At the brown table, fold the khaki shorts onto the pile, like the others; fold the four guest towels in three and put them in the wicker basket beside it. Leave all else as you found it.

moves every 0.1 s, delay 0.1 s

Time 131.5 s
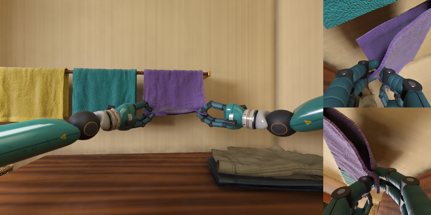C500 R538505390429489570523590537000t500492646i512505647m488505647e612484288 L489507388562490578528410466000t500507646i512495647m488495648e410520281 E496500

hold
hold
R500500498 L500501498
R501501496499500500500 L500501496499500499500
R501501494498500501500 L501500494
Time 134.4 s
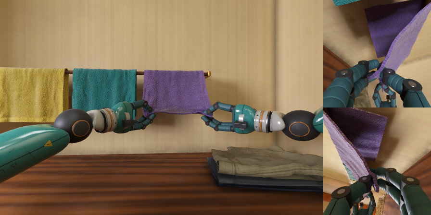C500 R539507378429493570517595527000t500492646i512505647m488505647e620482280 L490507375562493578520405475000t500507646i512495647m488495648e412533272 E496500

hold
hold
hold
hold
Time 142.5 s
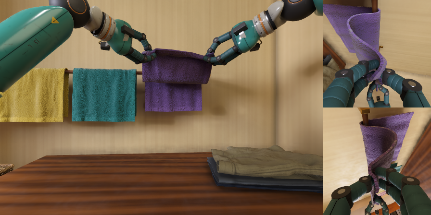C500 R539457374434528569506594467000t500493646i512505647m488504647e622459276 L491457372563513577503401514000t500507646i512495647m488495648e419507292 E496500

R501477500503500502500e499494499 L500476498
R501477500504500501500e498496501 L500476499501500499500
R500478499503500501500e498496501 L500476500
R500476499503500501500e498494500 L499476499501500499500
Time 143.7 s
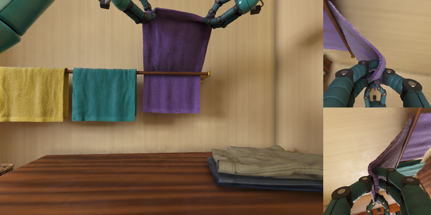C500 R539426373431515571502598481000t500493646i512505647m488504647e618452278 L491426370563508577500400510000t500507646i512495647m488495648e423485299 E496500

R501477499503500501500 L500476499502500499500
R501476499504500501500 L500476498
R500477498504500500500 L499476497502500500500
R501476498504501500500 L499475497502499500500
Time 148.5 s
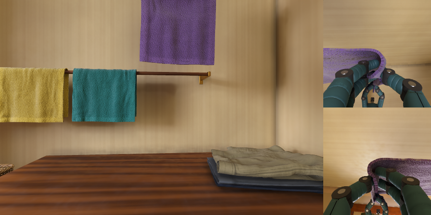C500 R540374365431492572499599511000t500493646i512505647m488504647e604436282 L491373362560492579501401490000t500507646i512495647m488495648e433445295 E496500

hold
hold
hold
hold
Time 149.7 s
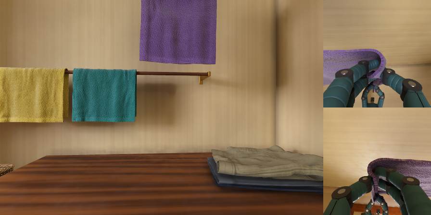C500 R540374365431492572499599511000t500493646i512505647m488504647e604436282 L491373362560492579501401490000t500507646i512495647m488495648e433445295 E496500

hold
hold
hold
R500505499499500500500 L498505499499500500500
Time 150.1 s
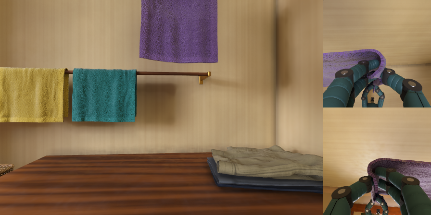C500 R540374365431492572499599511000t500493646i512505647m488504647e604436282 L491373362560492579501401490000t500507646i512495647m488495648e433445295 E496500

R498509498498500500500 L497510498498500500500
R497512497497500500500 L496513497497500500500
R496514496496500500500 L495514496497499499500
R495516495496500500500 L495516495496499499500
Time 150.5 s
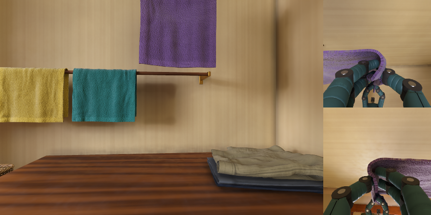C500 R538377364431494572499600507000t500493646i512505647m488504647e606437281 L490377361560495580501400493000t500507646i512495647m488495648e431448296 E496500

R495518495496500500500 L494518495495500500500
R495520495495501500500 L494519495495500500500
R494521495494501500500 L494520494495500500500
R493521494494500500500 L493521494495500500500
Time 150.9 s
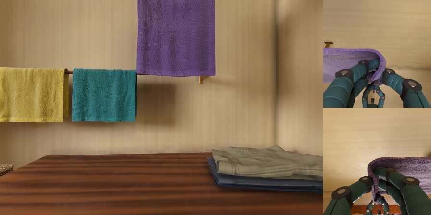C500 R536385362432499573500600501000t500493646i512505647m488504647e609439279 L488385359559500581500400499000t500507646i512495647m488495648e428453297 E496500

R493522493494500499500 L493521494494500500500
R493524493494500499500 L493522494494500499500
R493525493494500500500 L492524493494500499500e493516502
R492525493494500500500 L492525493494500500500
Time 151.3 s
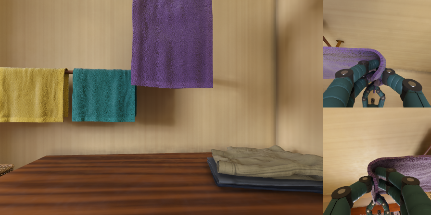C500 R533393360432505573500600493000t500493646i512505647m488504647e613441277 L485393357559505581499400507000t500507646i512495647m488495648e423459297 E496500

R492524493493501499500 L493525493493499500500
R492524492493500499500e506499493 L492524492493499500500
R491525492493500500500 L492525493493500500500
R492525492494500500500 L492525493493500500500
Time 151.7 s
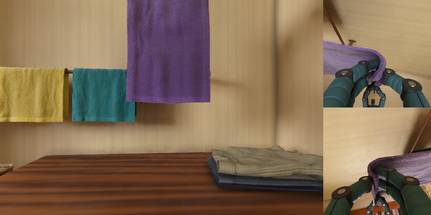C500 R529406356432513572501598482000t500493646i512505647m488504647e615442275 L481405353558514580499402517000t500506646i512495647m488495648e420465298 E496500

R492526493493500499500 L492526493493500500500
R492525493493500499500 L493525493494500499500
R492524493494501499500 L493524494494500499500
R492524493494501499500 L493523494494500500500e494514498
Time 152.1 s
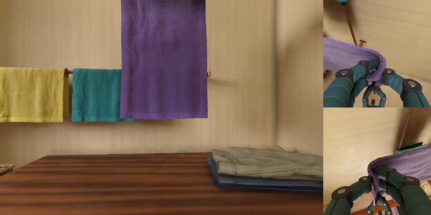C500 R526417353433521571501596473000t500493646i512505647m488504647e617443274 L478417350558520579498404527000t500506646i512495647m488495648e415472297 E496500

R492523493494500500500 L493523493494499500500e495513498
R493522494494500500500 L493523494494499500500e494513498
R493521494494500500500 L493522495494500500500
R493520494494500499500 L494520494494500500500
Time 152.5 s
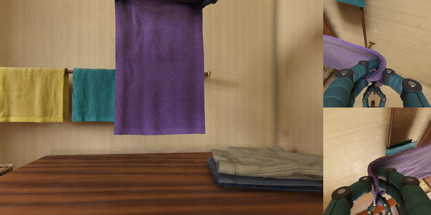C500 R523427350434527570501594465000t500493646i512505647m488504647e618444273 L475427347557527577498406535000t500506646i512495647m488495648e412478296 E496500

R493518494495500499500 L494518494495500500500
R494518494496500499500 L495517495495500500500
R495516495496500500500 L495517496495500500500
R495514496496500500500 L496514496496500500500
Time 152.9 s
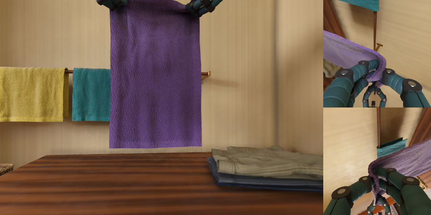C500 R520435347434533568502591458000t500493646i512505647m488504647e618445274 L473435345557533575497409542000t500506646i512495647m488495648e409483294 E496500

R496513497496500500500e499498500 L496513497497500500500
R496511497497500499500 L497510497497500500500
R497507497498500500500 L497508498
R499505499 L499505499
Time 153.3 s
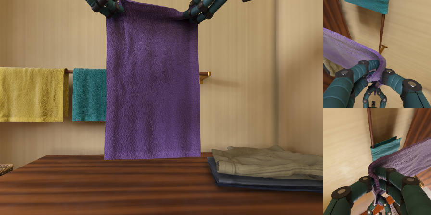C500 R518440346434536566503589454000t500493646i512505647m488504647e618446274 L471440344558536573497411546000t500506646i512495647m488495648e407486293 E496500

hold
R500500500 L500500500
hold
hold
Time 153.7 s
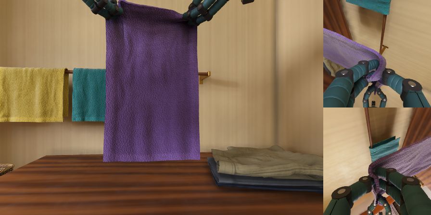C500 R518441346434536566502588453000t500493646i512505647m488504647e618446274 L471441343557536573497411546000t500506646i512495647m488495648e407487293 E496500

hold
B500502500
B500506500
B500511500
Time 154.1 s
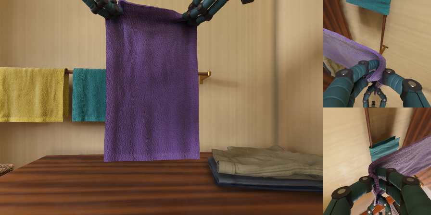C500 R518441346434536566502588453000t500493646i512505647m488504647e618446274 L471441343557537573497411546000t500506646i512495647m488495648e407487293 E496500

B501515499
B501520499
B501524499
B500527499
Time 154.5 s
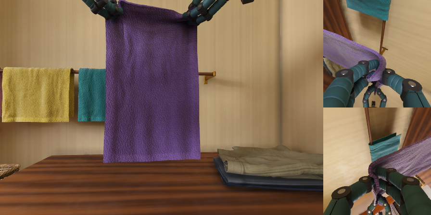C500 R518441346434536566502588453000t500493646i512505647m488504647e619446274 L471441343557537573497411546000t500506646i512495647m488495648e408487293 E496500

B500530499
B501533499
B501535499
B501536499
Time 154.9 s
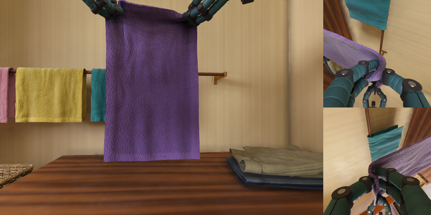C500 R518441346434536566502588453000t500493646i512505647m488504647e620446274 L471441343557536573497411546000t500506646i512495647m488495648e408487293 E496500

B501537499
B501537499
B501537499
B501536498
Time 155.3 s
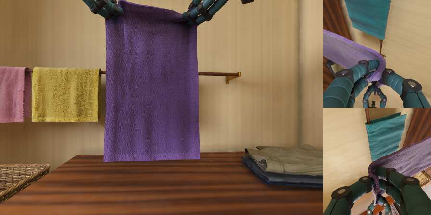C500 R518441346434536566502588453000t500493646i512505647m488504647e618446274 L471441343557536573497411546000t500506646i512495647m488495648e407487293 E496500

B501535498
B501533499
B501531499
B501527499
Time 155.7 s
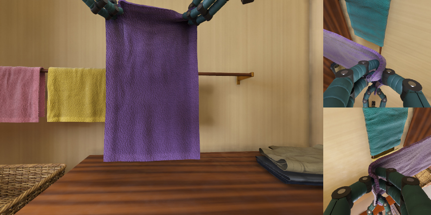C500 R518441346434536566502588453000t500493646i512505647m488504647e620446274 L471441343557536573497411546000t500506646i512495647m488495648e409487293 E496500

B501523499
B501520500
B500516500
B500511500
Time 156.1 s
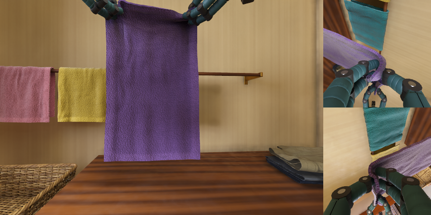C500 R518441346434536566502588453000t500493646i512505647m488504647e619446274 L471441343557536573497411546000t500506646i512495647m488495648e408487293 E496500

B500506499
hold
hold
hold
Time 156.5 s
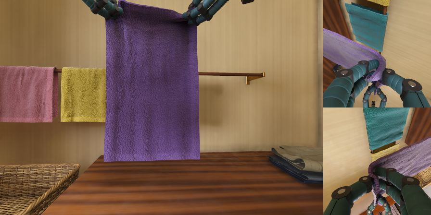C500 R518441346434536566502588453000t500493646i512505647m488504647e618446274 L471441343557536573497411546000t500506646i512495647m488495648e407487293 E496500

hold
hold
hold
E502504
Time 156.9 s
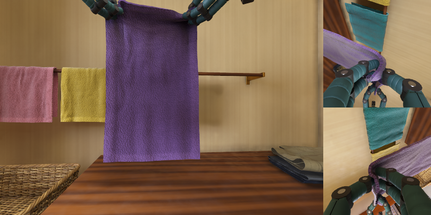C500 R518441346434536566502588453000t500493646i512505647m488504647e618446274 L471441343557536573497411546000t500506646i512495647m488495648e407487293 E496500

E507520
E514540
E517550
E514541
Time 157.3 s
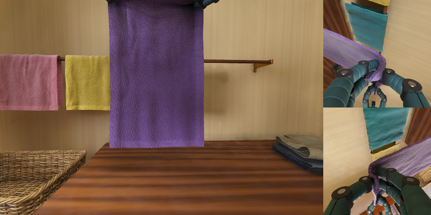C506 R522439345436536568501588453000t500493646i512505647m488504647e620444269 L475439344560536571499411546000t500506646i512495647m488495648e409485295 E498506

hold
hold
hold
hold
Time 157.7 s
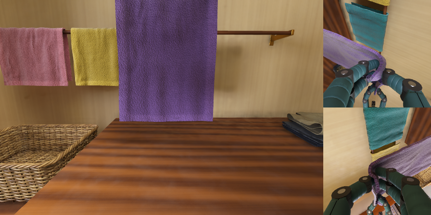C512 R527436343439536570499588453000t500493646i512505647m488504647e621441263 L479436344563536569501411546000t500506646i512495647m488495648e412482298 E500512

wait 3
Le488494496
Le474485490
Le468480486
Le468477484
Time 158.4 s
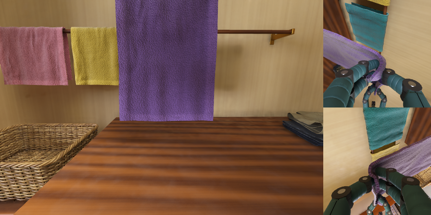C512 R527436343439536570499588453000t500493646i512505647m488504647e621441263 L479436344563537569501411546000t500506646i512495647m488495648e407479296 E500512

Le470476483
Le474475483
L500500500e477474482
Le479473481
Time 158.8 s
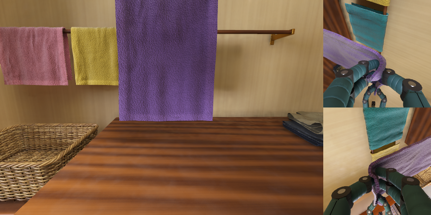C512 R527436343439536570499588453000t500493646i512505647m488504647e621441263 L480436344563536569501411546000t500506646i512495647m488495648e394469290 E500512

Le482473481
Le485475482
Le487475483
Re499499500 Le491478485
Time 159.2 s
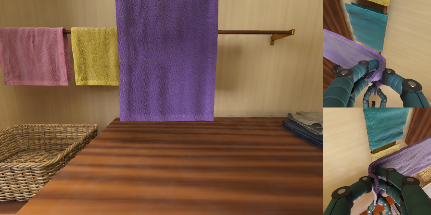C512 R527436343439536571499588453000t500493646i512505647m488504647e621441263 L480436344563536569501411546000t500506646i512495647m488495648e386458282 E500512

hold
hold
hold
hold
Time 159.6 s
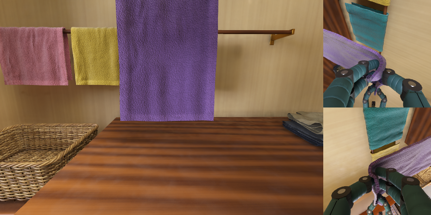C512 R527436343439536570499588453000t500493646i512505647m488504647e621441263 L480436344563536569501411546000t500506646i512495647m488495648e384452278 E500512

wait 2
R500505500 L500504499499500500500
R499509500499500500500 L499509499
R499513500498500500500 L499513499499499500500
R499515500498500500500 L498515499498499500500
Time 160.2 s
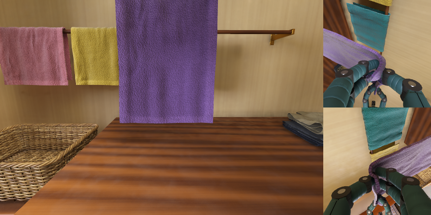C512 R527438343439537570499588453000t500493646i512505647m488504647e622441263 L479438344563537569501412547000t500506646i512495647m488495648e383453278 E500512

R499517500498500500500 L498517499498499500500
R499518500498500499500 L499518498498499501500
R499519500498500499500 L499518498497499501500e497502497
R499518500498500500500 L499517499e496502496
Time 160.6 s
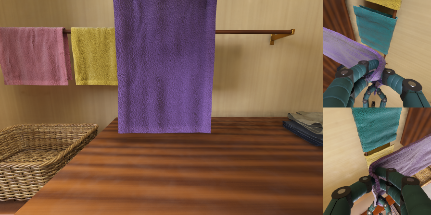C512 R526444343439539569499587451000t500493646i512505647m488504647e622443263 L479444344562538569500413549000t500506646i512495647m488495648e381455276 E500512

R500517500498500500500 L499517499498499500500e496502496
R500515500498500500500 L499516500498499500500e497504498
R500513502498500499500 L499513502498499500500
R500512505498500499500 L500511505498500500500
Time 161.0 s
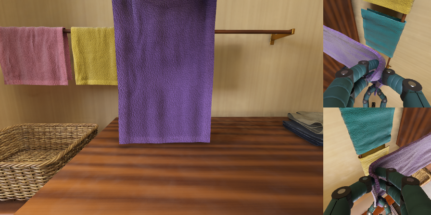C512 R526452343439541568499585448000t500493646i512505647m488504647e623445263 L478452343560541568500414552000t500506646i512495647m488495648e380456275 E500512

R500510510498501499500 L500509510498500501500
R500509513 L500510514498499501500
R500509515498501500500 L500509515498499500500
R500510516 L500509516498499500500
